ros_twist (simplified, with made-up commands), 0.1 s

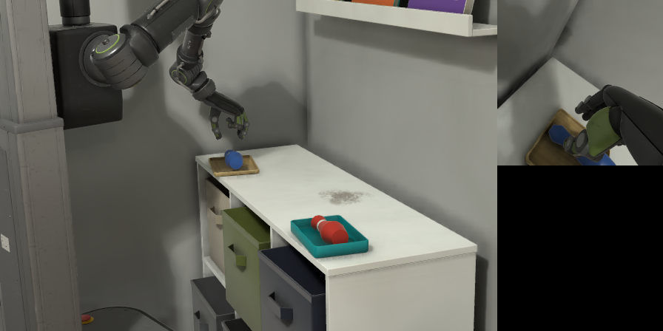R 483 51 82, 4 8 -100, 88 -47 0, 43, tips 16 20 113, 25 79 114, 6 79 114, -12 46 64, -26 44 58. Camera -742 -1693 546, 57 78 -25, 80 -60 -4

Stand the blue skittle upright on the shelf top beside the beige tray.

twist: {linear: {x: -0.008, y: -0.006, z: -0.138}, angular: {x: 0.00, y: 0.00, z: 0.00}}
gripper: {position: 0.043}
thumb: {thumb_x: 0.000, thumb_y: 0.000, thumb_z: 0.000}
index: {index_x: 0.000, index_y: 0.000, index_z: 0.000}
middle: {middle_x: 0.000, middle_y: 0.000, middle_z: 0.000}
ring: {ring_x: 0.000, ring_y: 0.000, ring_z: 0.000}
little: {little_x: 0.000, little_y: 0.000, little_z: 0.000}
